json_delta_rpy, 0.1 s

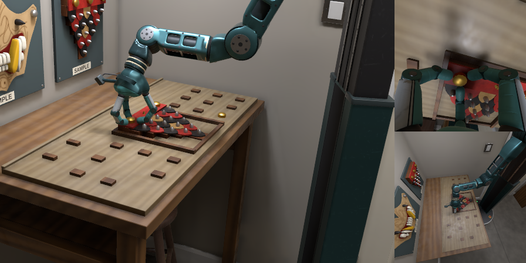R 500 -38 45, 0 0 -100, -59 -81 0, 32, tips 0 -24 136, 21 12 136, -21 12 136. Base. Camera 336 1295 601, -2 -92 -39, -100 -1 7

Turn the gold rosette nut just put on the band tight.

{"arm": {"position": {"x": 0.4, "y": 0.4, "z": -0.5}, "rotation": {"roll": 0.0, "pitch": 0.0, "yaw": 11.8}, "grip": 0.22}}
